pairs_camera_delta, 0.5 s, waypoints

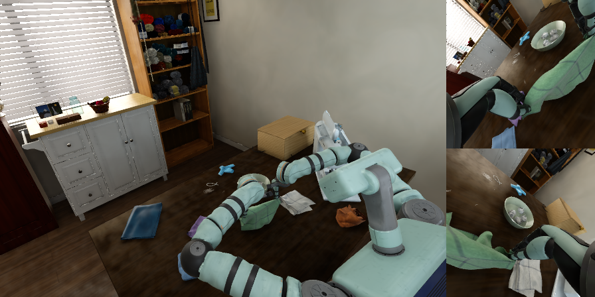R 241 215 1108, 9 91 41, -14 -40 91, 0, tips 15 35 106, 19 44 106, 4 41 107. L 78 266 988, 12 90 41, 48 31 -82, 0, tips 15 -33 104, 17 -45 104, 4 -43 102. Base. Camera 845, -8 -88 -47

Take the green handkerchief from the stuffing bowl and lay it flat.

R: position x=+27 y=+47 z=-14 rotation rx=-4.1 ry=+3.0 rz=+0.8 thumb thumb_x=-1 thumb_y=+15 thumb_z=-5 index index_x=-2 index_y=-10 index_z=-3 middle middle_x=+0 middle_y=-6 middle_z=-3 | L: position x=+29 y=+57 z=-14 rotation rx=-5.2 ry=+1.7 rz=-2.3 thumb thumb_x=-1 thumb_y=-3 thumb_z=-1 index index_x=+1 index_y=+3 index_z=-1 middle middle_x=+0 middle_y=+0 middle_z=+0 | base forward=+0 left=+0 turn_left=+0.0
